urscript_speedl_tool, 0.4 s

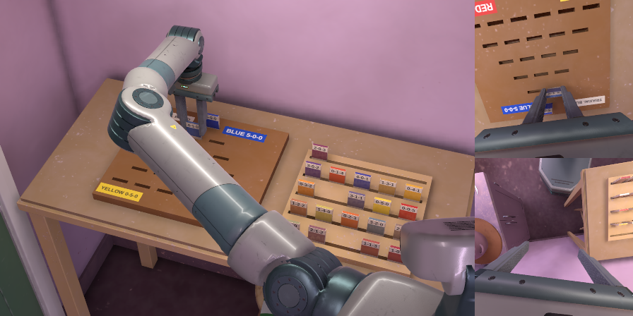R 644 1075 993, 0 100 0, -81 0 59, 128. L -150 1246 1297, 0 100 0, -94 0 33, 37. Base. Camera 1316, -2 72 69, 100 3 0

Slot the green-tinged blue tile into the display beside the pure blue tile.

speedl(in_tool([0.000, 0.000, 0.000, 0.00, 0.00, 0.00]), a=5) # right
rq_move(0) # right
speedl(in_tool([0.000, 0.002, 0.013, 0.00, 0.00, 0.00]), a=5) # left
rq_move(199) # left
set_base([0.000, 0.000, 0.000])
